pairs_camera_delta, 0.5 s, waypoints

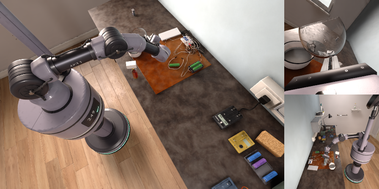R 29 -390 1013, -31 -62 72, 44 -76 -47, 7. Camera 1586, -12 -42 -90

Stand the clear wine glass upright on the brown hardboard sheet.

position x=+15 y=+23 z=-10 rotation rx=-6.3 ry=-13.1 rz=+14.8 grip=-7
